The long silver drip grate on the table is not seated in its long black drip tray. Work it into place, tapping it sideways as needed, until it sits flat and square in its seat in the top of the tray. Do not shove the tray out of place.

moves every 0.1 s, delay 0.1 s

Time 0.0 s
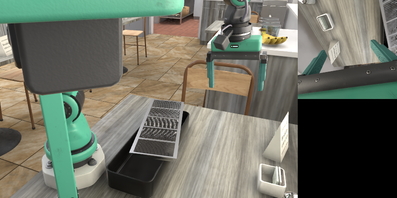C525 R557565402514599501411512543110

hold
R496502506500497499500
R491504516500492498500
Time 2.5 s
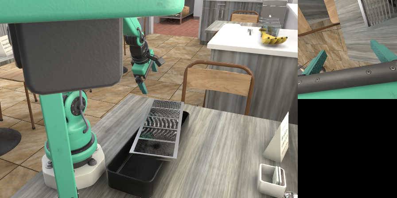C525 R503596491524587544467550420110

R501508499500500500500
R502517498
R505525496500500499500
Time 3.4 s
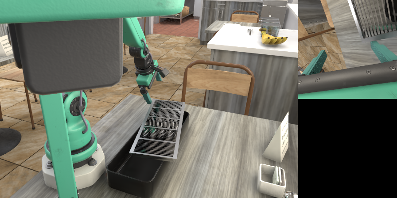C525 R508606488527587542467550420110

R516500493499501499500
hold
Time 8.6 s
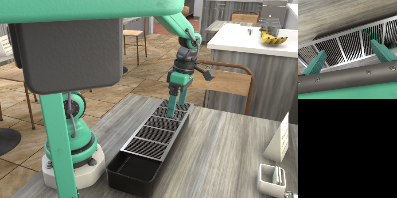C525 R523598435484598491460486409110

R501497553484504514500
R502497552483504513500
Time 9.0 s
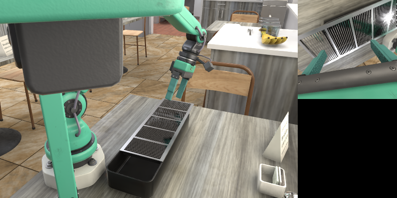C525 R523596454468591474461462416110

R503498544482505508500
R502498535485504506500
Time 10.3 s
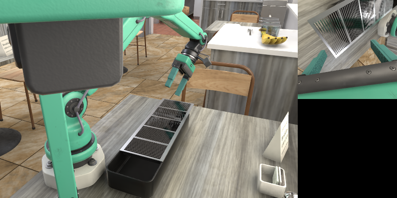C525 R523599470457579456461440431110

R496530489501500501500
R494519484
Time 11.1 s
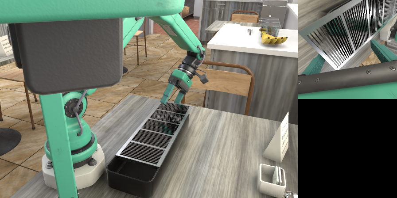C525 R519609458455579458461440430110

R495500489
R497500494
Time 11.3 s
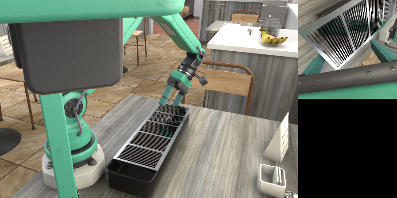C525 R517609455454579459461441430110

R499500498
hold
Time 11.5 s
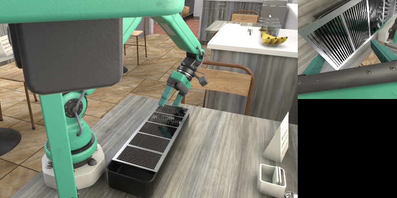C525 R517609455454579459461441430110

hold
R499499498500500500500
R498497496
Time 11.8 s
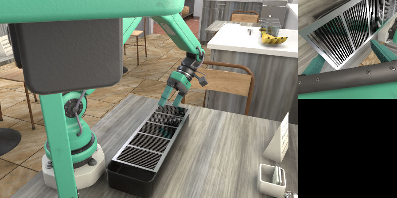C525 R517609454454579459461441430110

R498493496500501500500
R499490497
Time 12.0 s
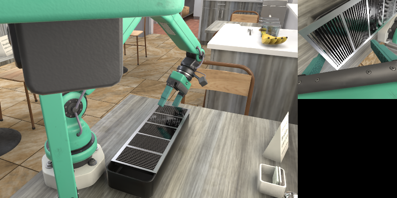C525 R516608454454579459461441430110

R500488499
R500487499
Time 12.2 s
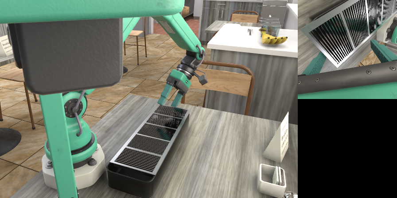C525 R516606453454579460460441430110

R500487500
R499487499
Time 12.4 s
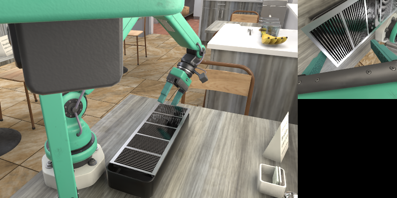C525 R516604453454579460460441430110

R498490497
R497493495
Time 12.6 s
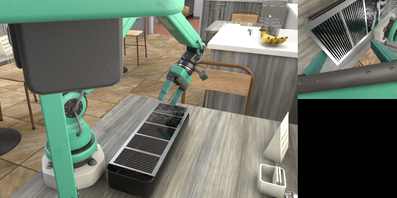C525 R516602453454579460460441430110

R496497491
R495499490501500501500
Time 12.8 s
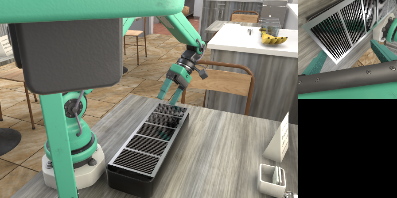C525 R516601452453579460460441430110

R496500492
R498500496
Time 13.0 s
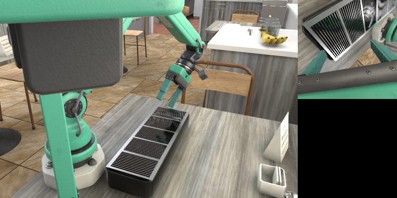C525 R515601450453579460460441430110

hold
hold
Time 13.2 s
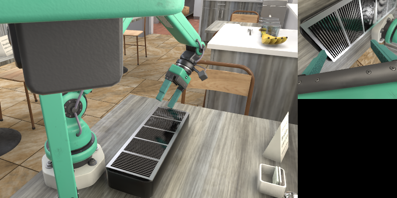C525 R515601450453579460461441430110

R501490500503501496500
R502481501506500492500
R504470503512500484500
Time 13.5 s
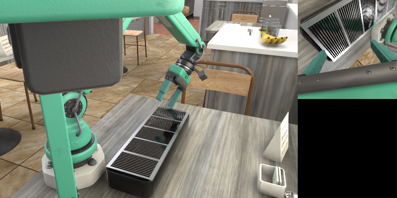C525 R515600450453579461460442429110

R505466504517500479500
R506465505521500473500
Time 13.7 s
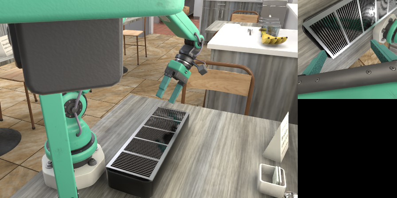C525 R515596450459585466456449426110

R507468506523500471500
R507471506524500470500
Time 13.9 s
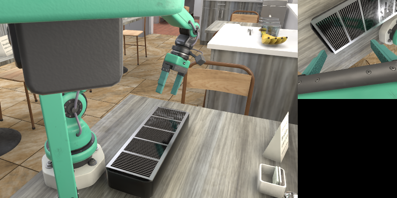C525 R516590451472593477450465421110

R507474507524500470500
R507476506523500472500
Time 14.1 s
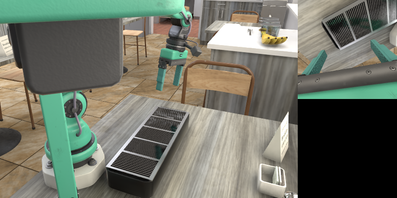C525 R518585452489599491445486417110

R506479506521500474500
R505484504516500480500
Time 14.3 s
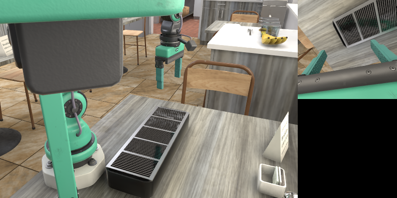C525 R519581453506600505445508417110

R504489503512500485500
hold
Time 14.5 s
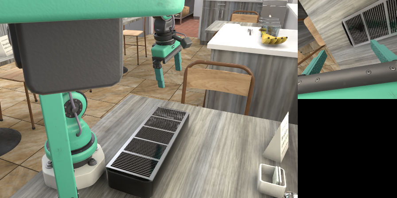C525 R520577454519597516447524419110

R501497501503500496500
hold
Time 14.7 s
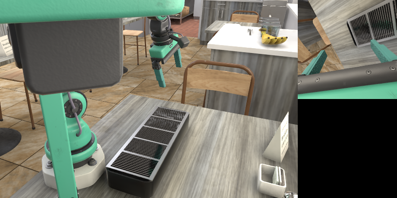C525 R520576454525594521449532420110

hold
hold
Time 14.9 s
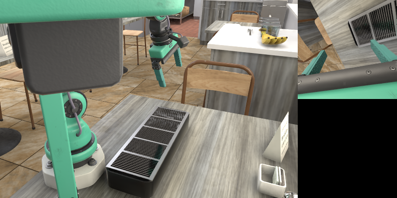C525 R520576454526594522449533420110

hold
hold
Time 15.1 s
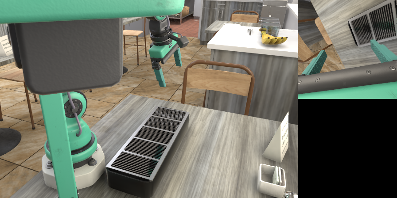C525 R520576454526594522449533420110

hold
hold
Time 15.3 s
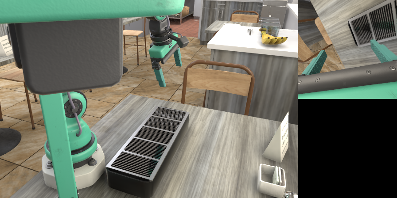C525 R520576454526594522449533420110

hold
hold
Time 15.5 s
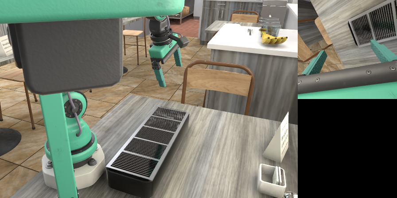C525 R520576454526594522449533420110

hold
hold
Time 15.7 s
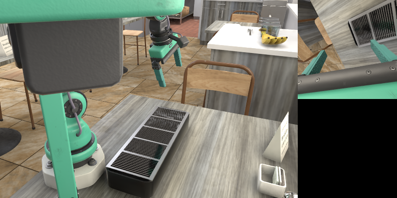C525 R520576454526594522449533420110

done
